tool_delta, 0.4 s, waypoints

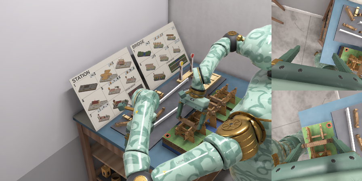R 182 896 996, -23 94 -25, -73 0 69, 98. L -32 833 833, -15 98 13, 66 0 75, 110. Base. Camera 1037, -3 59 81, 100 5 0

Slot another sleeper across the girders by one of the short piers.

R497500505500500500496 L500500500 B500500500
